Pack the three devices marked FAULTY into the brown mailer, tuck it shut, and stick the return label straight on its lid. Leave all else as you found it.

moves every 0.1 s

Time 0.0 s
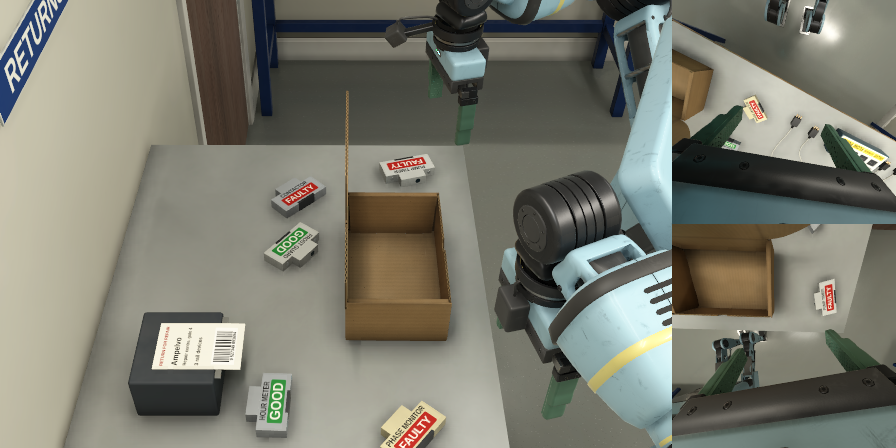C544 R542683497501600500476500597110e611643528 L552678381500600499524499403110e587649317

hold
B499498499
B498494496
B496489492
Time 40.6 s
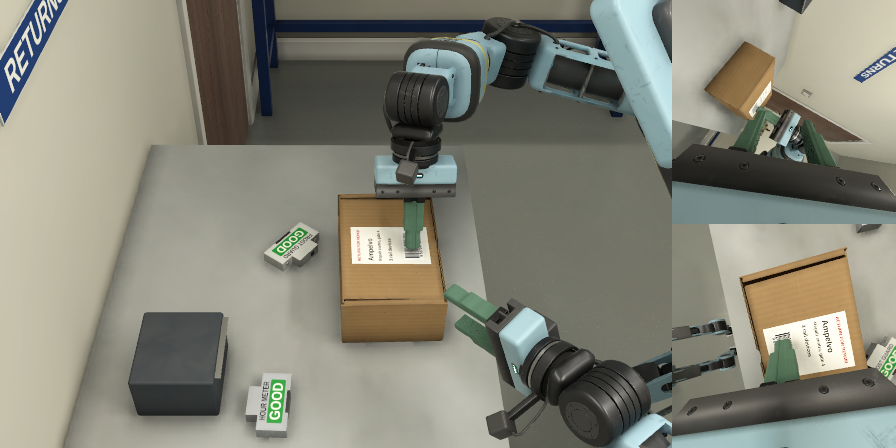C544 R528713459500594466400500498000e569681540 L537692415440519577469405500051e621701317

R500506500
hold
hold
R500495500
R500485502
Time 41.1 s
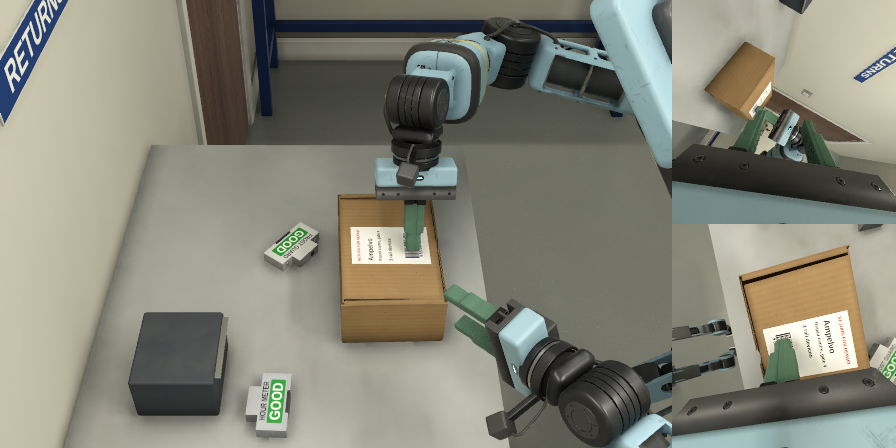C544 R528713459501594466400500498000e569681540 L537692415440519577469405500051e621701317

R503473512
R506468525500500500540
R508469537500500500540
R510473544500500500540e514489533
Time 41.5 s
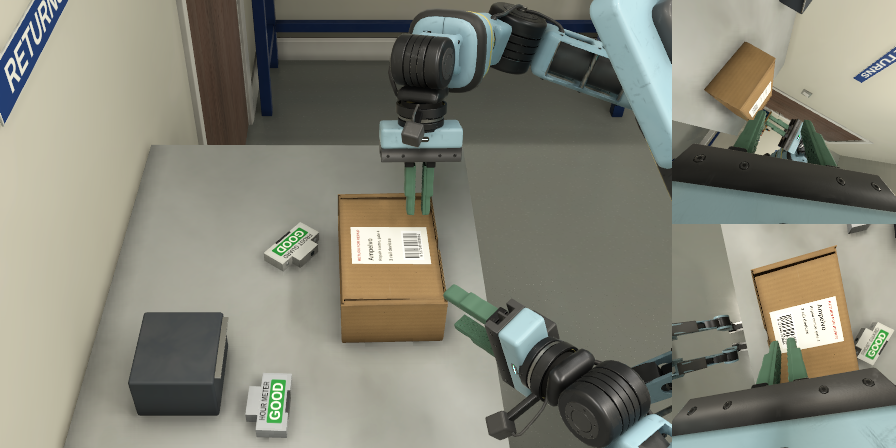C544 R530700468500594466400500498018e572676546 L537692415440519578469405500051e621701317

R511476545500500500540e516489534
R511477542500500500528
R508482533
R505488523
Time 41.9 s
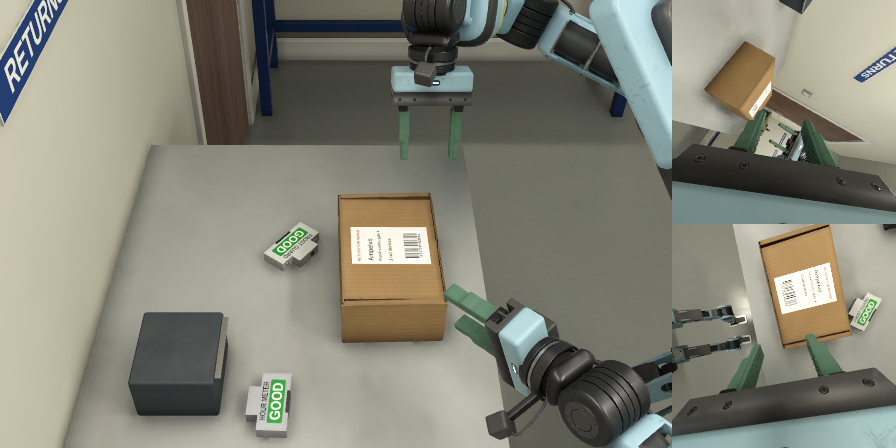C544 R534691486500594466400499499060e578673559 L537692415440519578469405500051e620701317

R503494511
R501498504
hold
hold
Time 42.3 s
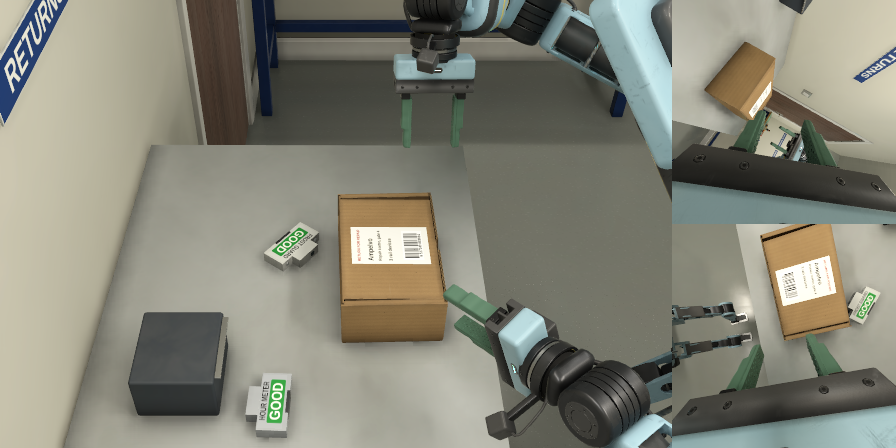C544 R535689489500594466400500499060e579672561 L537692415440519577469405500051e620701317

hold
hold
hold
hold
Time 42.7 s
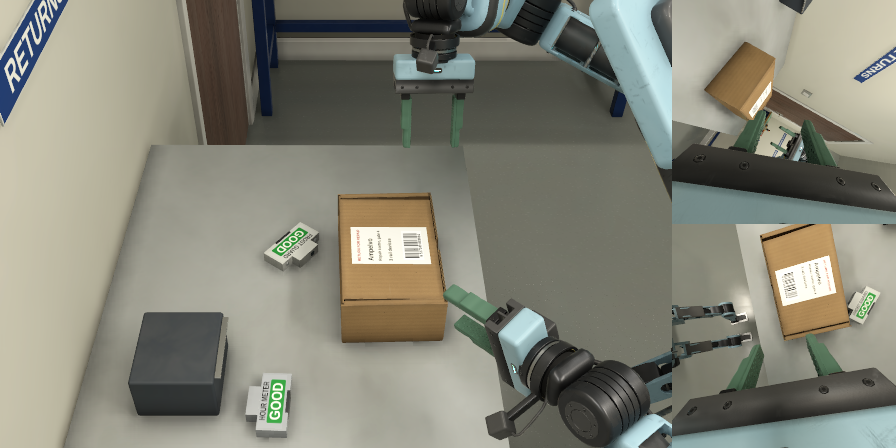C544 R535689489500594466400500499060e579672561 L537692415440519577469405500051e620701317

hold
hold
hold
hold
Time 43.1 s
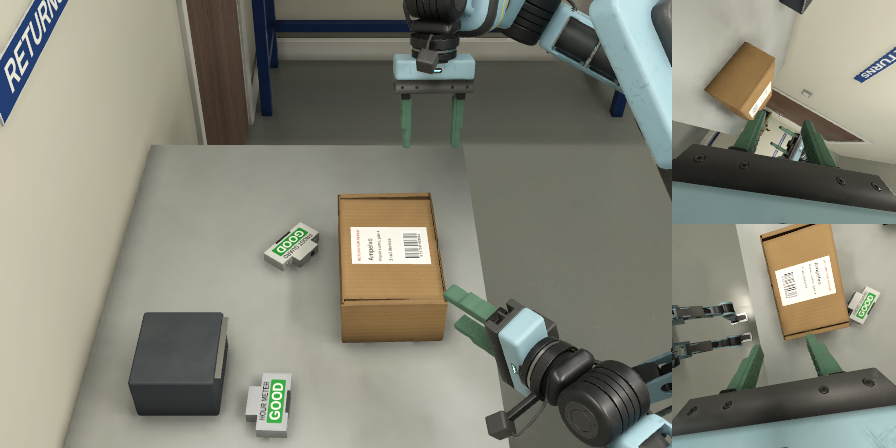C544 R535689489500594466400500499060e579672561 L537692415440519577469405500051e620701317

done
